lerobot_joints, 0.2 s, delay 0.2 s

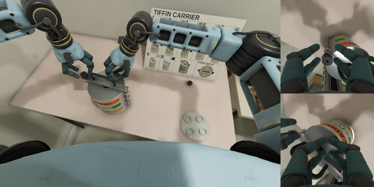R joints 82 17 -85 95 -82 65 -29, 406 112 175, -12 51 -85, 20 -83 -52, 4, tips 19 -10 131, 19 10 131, -19 10 131, -19 -10 132. L joints 110 62 -106 119 -81 87 -16, 413 232 194, 0 0 -100, 31 -95 0, 32, tips 19 24 131, 19 -24 131, -19 -24 131, -19 23 131. Torso joints 675. Base. Head 0 63. Camera 116 1 575, 45 0 -89, 0 -100 0
{"right_j1.pos": 82.5, "right_j2.pos": 17.3, "right_j3.pos": -85.1, "right_j4.pos": 95.3, "right_j5.pos": -82.3, "right_j6.pos": 65.2, "right_j7.pos": -29.3, "right_grip.pos": 4, "right_thumb_x.pos": 18.7, "right_thumb_y.pos": -10.3, "right_thumb_z.pos": 131.1, "right_index_x.pos": 18.6, "right_index_y.pos": 10.0, "right_index_z.pos": 131.1, "right_middle_x.pos": -18.6, "right_middle_y.pos": 10.0, "right_middle_z.pos": 131.0, "right_ring_x.pos": -18.6, "right_ring_y.pos": -9.7, "right_ring_z.pos": 131.5, "left_j1.pos": 109.9, "left_j2.pos": 62.2, "left_j3.pos": -106.1, "left_j4.pos": 119.3, "left_j5.pos": -81.5, "left_j6.pos": 87.0, "left_j7.pos": -16.3, "left_grip.pos": 29, "left_thumb_x.pos": 18.7, "left_thumb_y.pos": 24.4, "left_thumb_z.pos": 131.0, "left_index_x.pos": 18.6, "left_index_y.pos": -24.3, "left_index_z.pos": 131.4, "left_middle_x.pos": -18.6, "left_middle_y.pos": -24.1, "left_middle_z.pos": 131.1, "left_ring_x.pos": -18.6, "left_ring_y.pos": 23.1, "left_ring_z.pos": 131.3, "t1.pos": 674.9, "forward.pos": 0.0, "left.pos": 0.0, "turn_left.pos": 0.0, "pan.pos": 0.0, "tilt.pos": 62.9}

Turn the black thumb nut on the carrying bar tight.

{"right_j1.pos": 82.1, "right_j2.pos": 17.2, "right_j3.pos": -85.5, "right_j4.pos": 95.0, "right_j5.pos": -82.6, "right_j6.pos": 65.0, "right_j7.pos": -29.4, "right_grip.pos": 11, "right_thumb_x.pos": 18.7, "right_thumb_y.pos": -9.8, "right_thumb_z.pos": 131.4, "right_index_x.pos": 18.6, "right_index_y.pos": 18.0, "right_index_z.pos": 134.1, "right_middle_x.pos": -18.6, "right_middle_y.pos": 19.6, "right_middle_z.pos": 134.6, "right_ring_x.pos": -18.6, "right_ring_y.pos": -9.9, "right_ring_z.pos": 131.0, "left_j1.pos": 110.6, "left_j2.pos": 66.1, "left_j3.pos": -106.6, "left_j4.pos": 122.0, "left_j5.pos": -81.8, "left_j6.pos": 87.7, "left_j7.pos": 38.1, "left_grip.pos": 30, "left_thumb_x.pos": 18.7, "left_thumb_y.pos": 24.2, "left_thumb_z.pos": 131.5, "left_index_x.pos": 18.6, "left_index_y.pos": -25.0, "left_index_z.pos": 131.3, "left_middle_x.pos": -18.6, "left_middle_y.pos": -25.2, "left_middle_z.pos": 131.0, "left_ring_x.pos": -18.6, "left_ring_y.pos": 23.7, "left_ring_z.pos": 131.3, "t1.pos": 675.1, "forward.pos": 0.1, "left.pos": 0.2, "turn_left.pos": 0.0, "pan.pos": -0.1, "tilt.pos": 62.8}
